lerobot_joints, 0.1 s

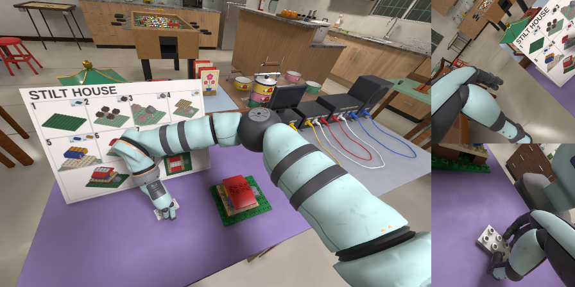R joints 106 25 -93 78 -92 114 14, 437 -9 783, 0 0 -100, -95 -30 0, 14, tips 14 21 90, 14 58 91, 5 37 62. L joints -44 110 111 112 145 -121 82, 395 338 1154, 0 0 -100, -100 0 0, 81, tips 13 10 103, 18 -89 104, 3 -90 105. Torso joints 134. Base. Head -21 29. Camera 224 -31 1244, 65 -31 -69, -34 -93 10
{"right_j1.pos": 105.7, "right_j2.pos": 25.3, "right_j3.pos": -92.8, "right_j4.pos": 78.2, "right_j5.pos": -92.4, "right_j6.pos": 114.5, "right_j7.pos": 14.2, "right_grip.pos": 17, "right_thumb_x.pos": 13.8, "right_thumb_y.pos": 20.8, "right_thumb_z.pos": 90.1, "right_index_x.pos": 14.3, "right_index_y.pos": 58.3, "right_index_z.pos": 91.2, "right_middle_x.pos": 5.0, "right_middle_y.pos": 36.7, "right_middle_z.pos": 62.5, "left_j1.pos": -44.0, "left_j2.pos": 110.4, "left_j3.pos": 111.1, "left_j4.pos": 112.0, "left_j5.pos": 144.9, "left_j6.pos": -120.5, "left_j7.pos": 82.2, "left_grip.pos": 100, "left_thumb_x.pos": 12.7, "left_thumb_y.pos": 10.4, "left_thumb_z.pos": 103.3, "left_index_x.pos": 17.8, "left_index_y.pos": -89.1, "left_index_z.pos": 104.2, "left_middle_x.pos": 3.5, "left_middle_y.pos": -89.6, "left_middle_z.pos": 105.2, "t1.pos": 134.4, "forward.pos": 0.0, "left.pos": 0.0, "turn_left.pos": 0.0, "pan.pos": -21.0, "tilt.pos": 28.9}

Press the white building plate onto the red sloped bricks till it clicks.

{"right_j1.pos": 105.7, "right_j2.pos": 25.2, "right_j3.pos": -92.8, "right_j4.pos": 78.2, "right_j5.pos": -92.4, "right_j6.pos": 114.5, "right_j7.pos": 14.2, "right_grip.pos": 12, "right_thumb_x.pos": 14.8, "right_thumb_y.pos": 25.8, "right_thumb_z.pos": 90.1, "right_index_x.pos": 13.6, "right_index_y.pos": 57.3, "right_index_z.pos": 91.0, "right_middle_x.pos": 5.8, "right_middle_y.pos": 36.8, "right_middle_z.pos": 62.1, "left_j1.pos": -44.0, "left_j2.pos": 110.4, "left_j3.pos": 111.1, "left_j4.pos": 112.0, "left_j5.pos": 144.9, "left_j6.pos": -120.5, "left_j7.pos": 82.2, "left_grip.pos": 100, "left_thumb_x.pos": 12.7, "left_thumb_y.pos": 10.4, "left_thumb_z.pos": 103.3, "left_index_x.pos": 17.8, "left_index_y.pos": -89.1, "left_index_z.pos": 104.2, "left_middle_x.pos": 3.5, "left_middle_y.pos": -89.6, "left_middle_z.pos": 105.2, "t1.pos": 134.3, "forward.pos": 0.0, "left.pos": 0.0, "turn_left.pos": 0.0, "pan.pos": -20.8, "tilt.pos": 29.0}
